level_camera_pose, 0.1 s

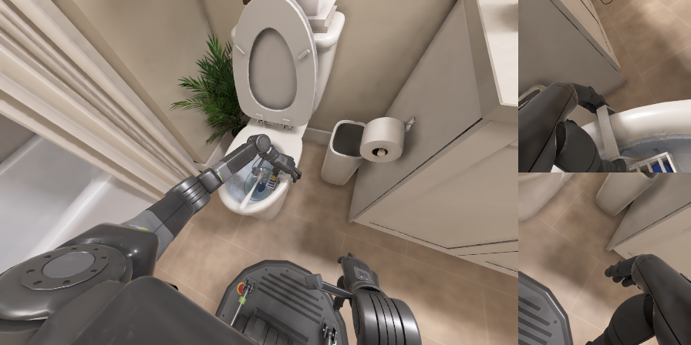R 134 578 -34, -13 95 -30, 39 33 86, 96, tips 15 -12 123, 21 106 124, 4 106 125, -13 107 122, -28 104 102. L 13 701 358, -2 100 0, -95 -2 30, 71, tips 15 -9 124, 24 -89 125, 4 -100 126, -10 -43 56, -22 -42 51. Base. Head 26 43. Camera 1117, -13 87 48, 99 15 0
R534645241487595470539533586096t500500500i500500500m500500500r500500500l500500500 L503675339498600500405498530071t500500500i500500500m500500500r500500500l500500500 B500500500 E500500

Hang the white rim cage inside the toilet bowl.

R533645241 L503675340497600500405497530058t500499500i500501500m500499500r499500500
